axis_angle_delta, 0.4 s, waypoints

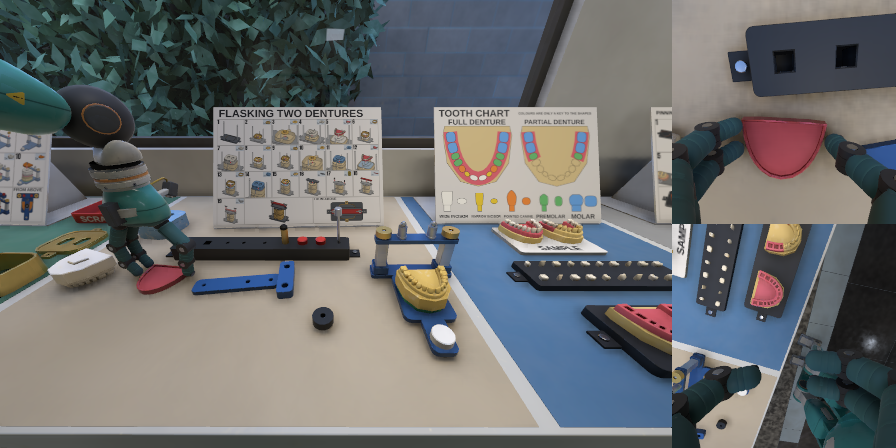R 333 -360 1042, 0 0 -100, -93 -36 0, 34, tips 0 -27 130, 12 25 130, -12 25 131. L 512 302 821, 0 0 -100, -13 -99 0, 72, tips 0 45 145, 12 -44 147, -12 -44 147. Base. Head 0 28. Camera 199 0 1070, 88 0 -47, 0 -100 0

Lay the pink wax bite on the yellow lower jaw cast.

right position: 0.0 0.0 0.0; gripper: 3.5; thumb: 0.0 0.0 0.0; index: 0.0 0.0 0.0; middle: 0.0 0.0 0.0
left position: 0.0 0.0 0.0; gripper: 6.2; thumb: 0.0 -0.4 0.0; index: 0.0 0.5 0.0; middle: 0.0 0.4 0.0
base: 0.0 0.0 0.0
